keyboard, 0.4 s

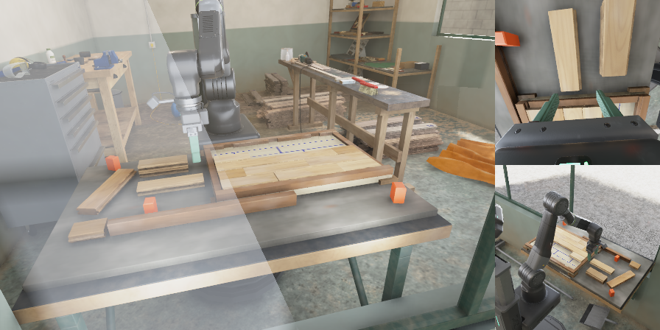R -158 335 787, 1 100 -4, -22 4 98, 72. Base. Camera 1226, -2 43 90, 100 5 0

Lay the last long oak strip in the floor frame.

> a56 f17 s31 i2 j1
